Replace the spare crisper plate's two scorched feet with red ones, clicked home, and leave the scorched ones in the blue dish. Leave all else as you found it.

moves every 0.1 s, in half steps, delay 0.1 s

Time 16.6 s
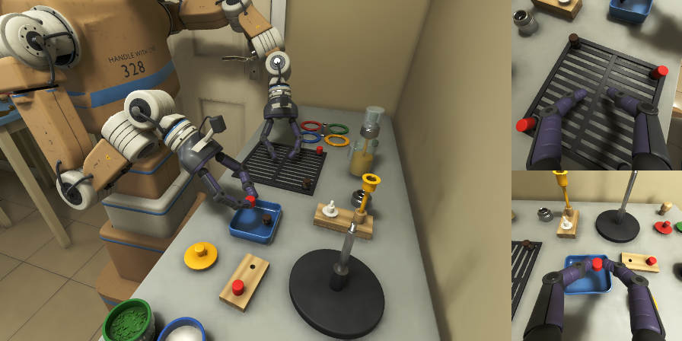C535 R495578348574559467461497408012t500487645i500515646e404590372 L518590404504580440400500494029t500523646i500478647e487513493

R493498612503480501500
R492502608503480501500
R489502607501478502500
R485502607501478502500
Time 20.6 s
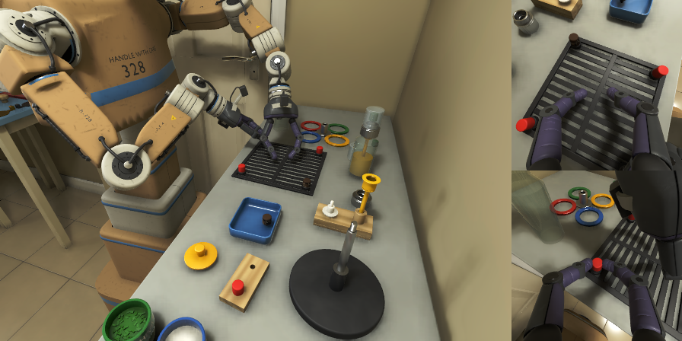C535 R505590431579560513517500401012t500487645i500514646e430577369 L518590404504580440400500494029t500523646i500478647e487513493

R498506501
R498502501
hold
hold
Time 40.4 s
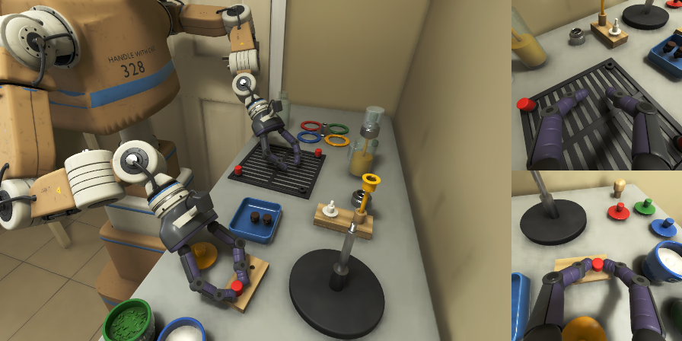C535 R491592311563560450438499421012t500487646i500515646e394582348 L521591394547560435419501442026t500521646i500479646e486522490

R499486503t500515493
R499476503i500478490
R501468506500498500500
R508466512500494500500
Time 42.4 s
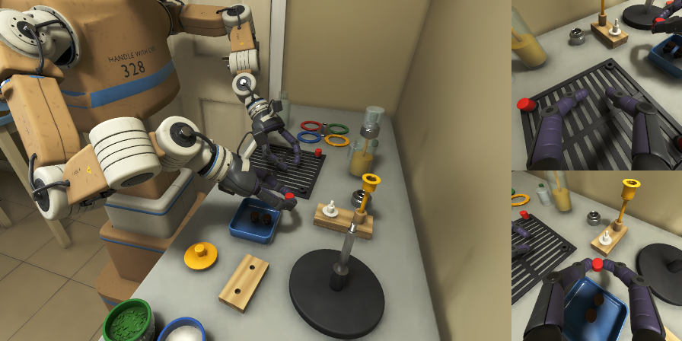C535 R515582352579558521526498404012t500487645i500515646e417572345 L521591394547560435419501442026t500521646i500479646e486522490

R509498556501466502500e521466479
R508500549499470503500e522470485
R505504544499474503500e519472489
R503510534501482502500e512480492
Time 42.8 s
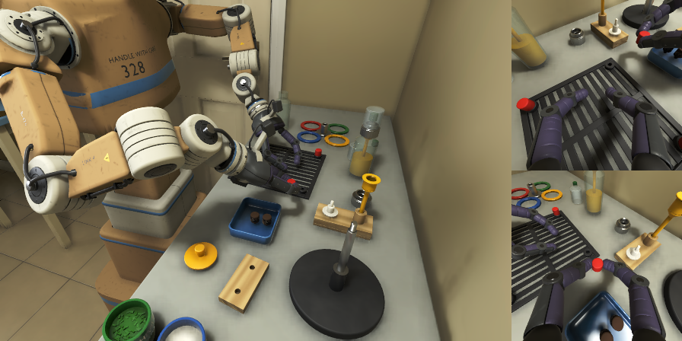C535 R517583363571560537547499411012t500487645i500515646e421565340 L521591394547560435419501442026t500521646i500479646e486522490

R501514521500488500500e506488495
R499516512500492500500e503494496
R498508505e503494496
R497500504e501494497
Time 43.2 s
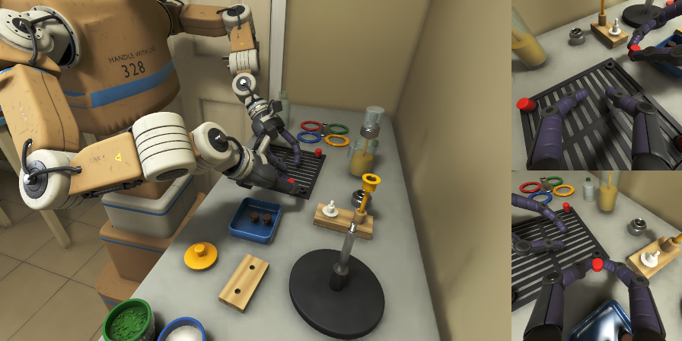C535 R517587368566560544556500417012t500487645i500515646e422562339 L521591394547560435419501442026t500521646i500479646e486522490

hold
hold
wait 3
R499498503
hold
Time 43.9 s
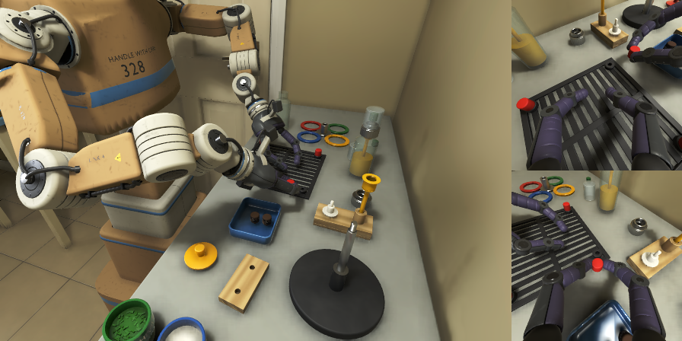C535 R517587368566560544556500417012t500487645i500515646e421562338 L521591394547560435419501442026t500521646i500479646e486522490

hold
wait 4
R503496507
R512496512
R523496520
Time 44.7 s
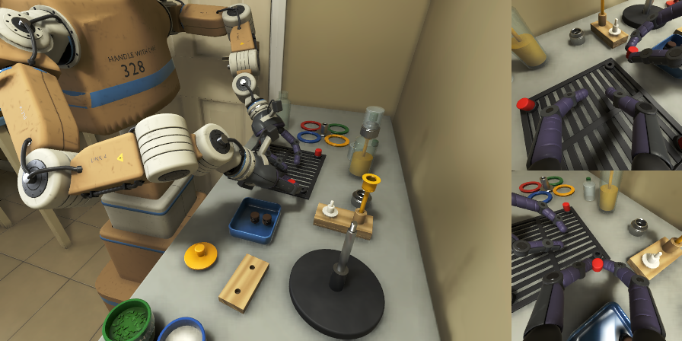C535 R518587368566560544556500417012t500487645i500515646e422562339 L521591394547560435419501442026t500521646i500479646e486522490

R532496525
R529502524
R520506519
R509508509
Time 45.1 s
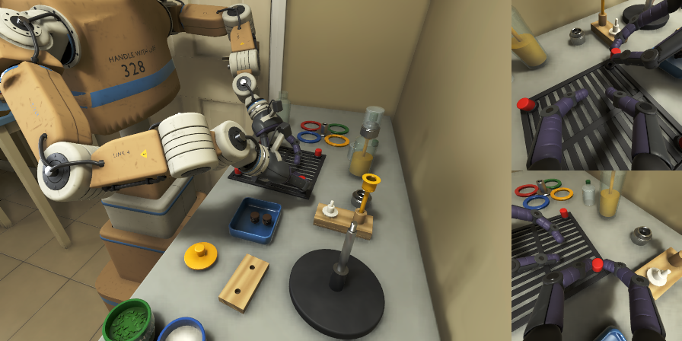C535 R525588373566560545556500417012t500487645i500515646e427561342 L521591394547560435419501442026t500521646i500479646e486522490

R502508504
R499510503
R497508504
R497506504
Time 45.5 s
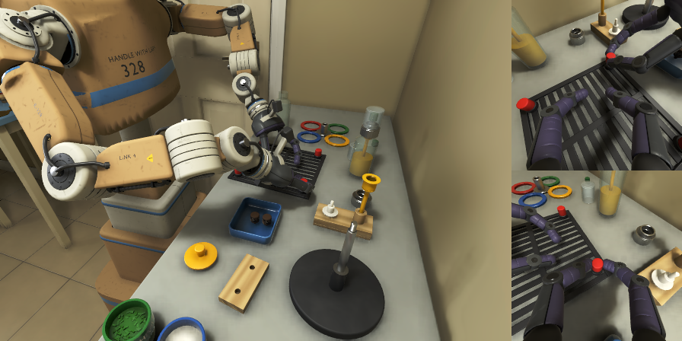C535 R526590373566560544556500417012t500487645i500515646e428561343 L521591394547560435419501442026t500521646i500479646e486522490

R496504502
R496502502
hold
hold
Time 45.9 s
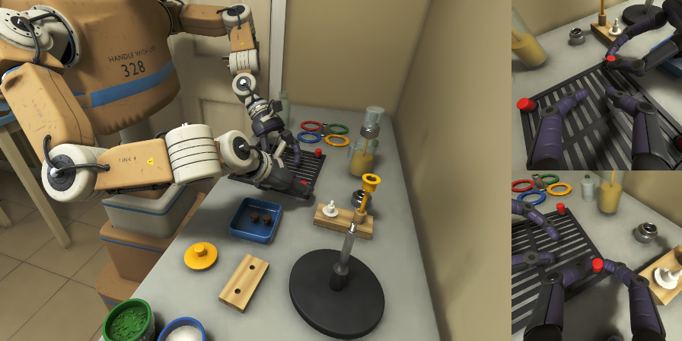C535 R526592373566560544556500417012t500487645i500515646e427562343 L521591394547560435419501442026t500521646i500479646e486522490

R499502503t500519491i500472486 L492498497t500499500
R499508503t500532480i500456469 L489502490t500492498i500511497
R497512504t500540470i500447453 L489510490t500498500i500502500
R496518502t500540469i500447452 L493518495t500489496i500515495
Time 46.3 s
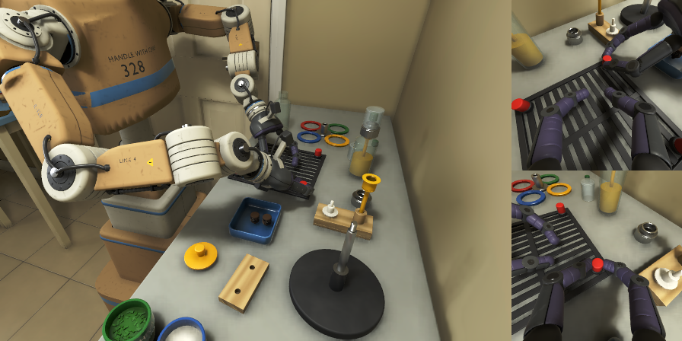C535 R526592373567560544556499417010t500488645i500515645e427562344 L519591392547560435419501442018t500518645i500483645e486522489

R496522502t500539470 L497518499t500502501i500497502
R496524502 L500514500
L501506502t500506502i500493503
R496524500 L499502503501500502500
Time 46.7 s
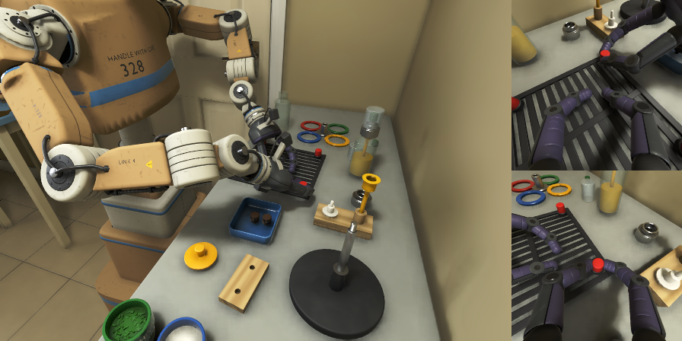C535 R526593374568559545556499417010t500489644i500515645e427563344 L519595392547560435419501442015t500516645i500484646e484526487

Lt500504501i500498500
hold
R496522500 Lt500504501i500498500
R496514500
R496504500 Lt500504502i500498501
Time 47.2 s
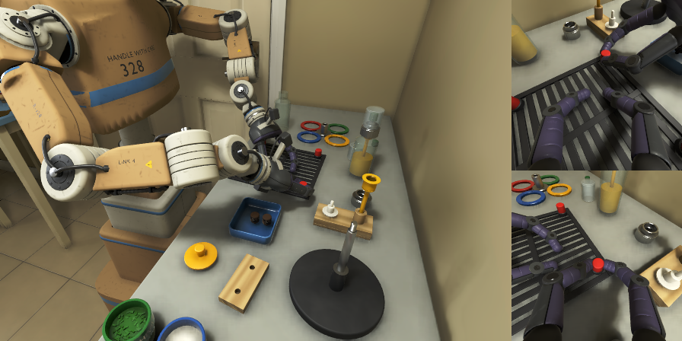C535 R526593374568559545556499417010t500489644i500515645e427563344 L519595392547560435419500441018t500517645i500482646e484526487

R496498502 Lt500505502
R496494502
R496492502 Li500498501
Lt500505502
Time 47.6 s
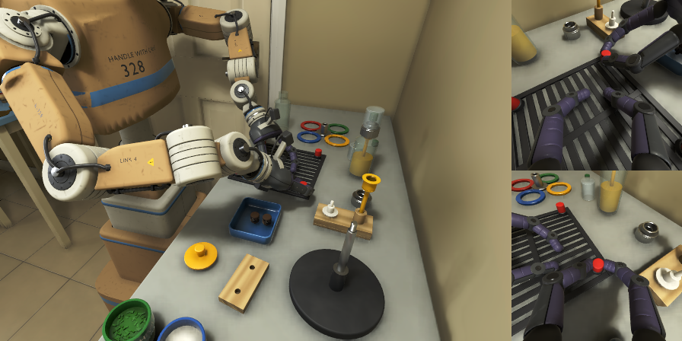C535 R526592373567560544556500417010t500489644i500515645e427562344 L519595392547560435419500441019t500518646i500482646e485525487

L497502504
Li500497501
R497494504
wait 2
Li500499500
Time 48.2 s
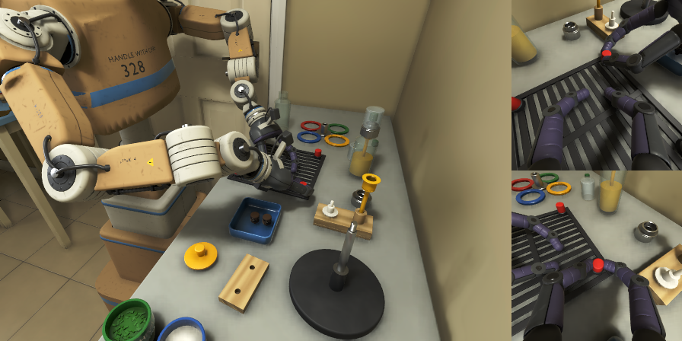C535 R526592373566560544556500417010t500489644i500515645e427562344 L519595392547560435419500441022t500519646i500481647e485525488

hold
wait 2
L499496503500500500500
hold
Li500501500
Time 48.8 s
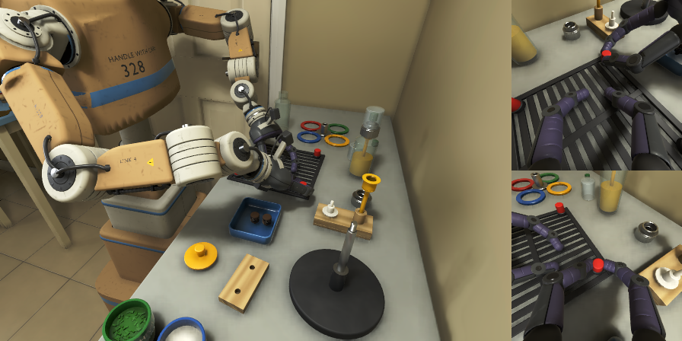C535 R526592373566560544556500417010t500489644i500515645e427562344 L519595392547560435419500441023t500520647i500480647e485525488

Lt500501500
hold
L499496503
Lt500500499
hold
Lt500498499
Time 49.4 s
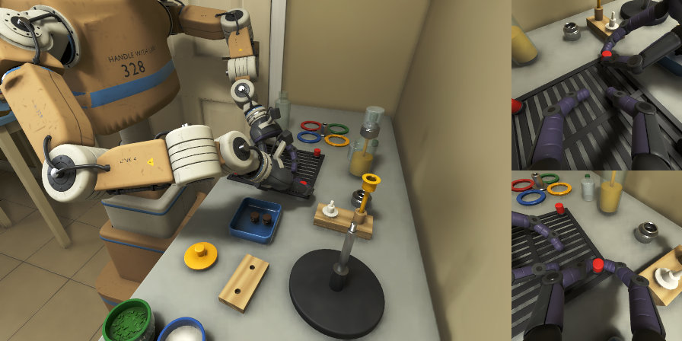C535 R526592373566560544556500417010t500489644i500515645e427562344 L520594392547560435419500442024t500522647i500481647e485525488

Rt500536475i500449459 Lt500501500i500498500
Rt500518491i500472486 Lt500501500
R498498501t500499500i500500501 Lt500501500
Rt500497500i500502500
R497496504t500496500i500504500
R497488504 L497494504
R497480504i500502500 L495488503
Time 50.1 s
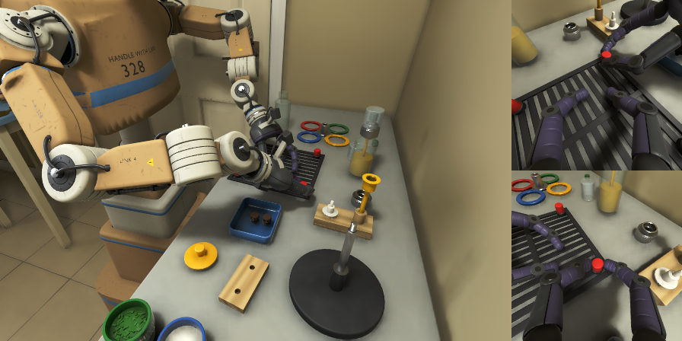C535 R526592373566560544556500417016t500485645i500518646e427562344 L520594392547560435419500442026t500522646i500479647e485525488

R496464500t500498500 L495470504
R494444496t500496501i500502501 L495448509
R485436487t500495501e507464477 L492438521
R475440474i500502501e490458460 L489438538
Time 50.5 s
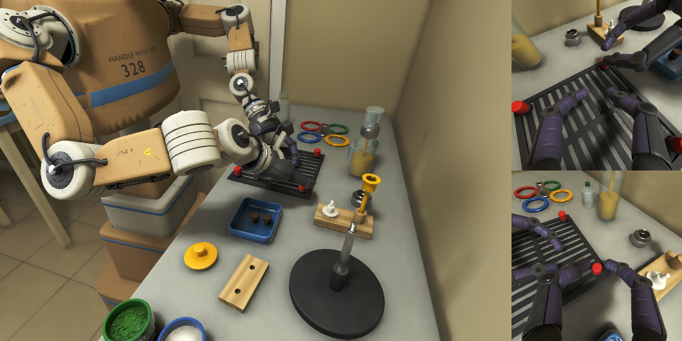C535 R525585373567560544556500417021t500482645i500519646e428560342 L519588392547560435419500442026t500522646i500479647e486521489

R469448468e482458458 L486448544
R471458472e483462464 L487458542
R479470479i500501500e488472475 L490470529
R488482488e492480484 L494484520
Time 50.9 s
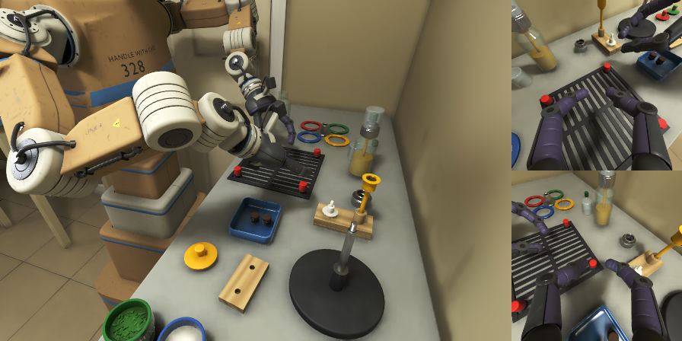C535 R520574366567560544555499417026t500478646i500521647e424551334 L517577400547560435419500442026t500522646i500479647e489511497

R493488495 L498490510
L500494504
hold
R497498504
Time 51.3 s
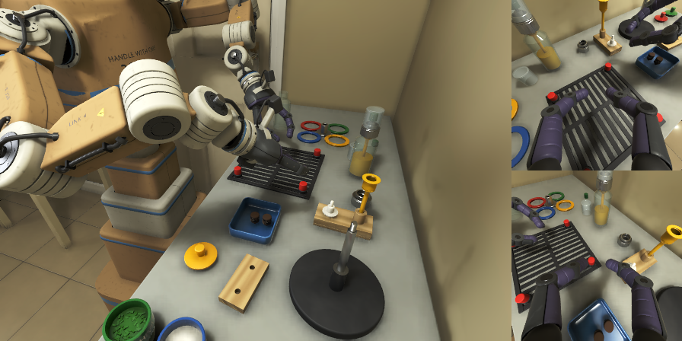C535 R518572364566560544556500417027t500478646i500522647e423549331 L516575403547560435419500441026t500522646i500479647e489510500

hold
hold
hold
hold
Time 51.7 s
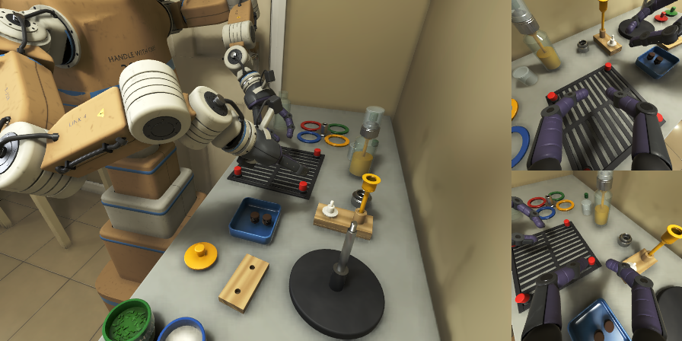C535 R518572364566560544556500417027t500478646i500522647e423549331 L516575403547560435419500441026t500522646i500479647e489510500

hold
hold
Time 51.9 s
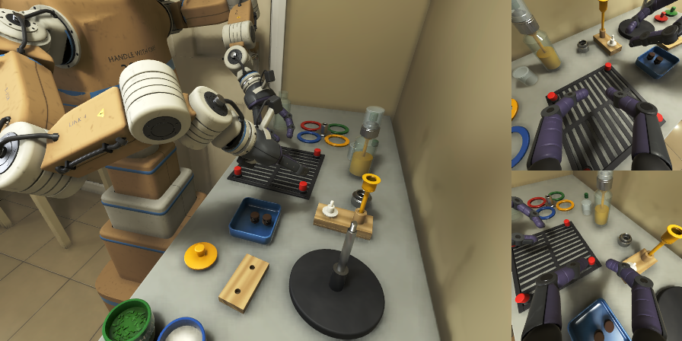C535 R518572364566560544556500417027t500478646i500522647e423549331 L516575403547560435419500442026t500522646i500479647e489510500

hold
L497496504
done
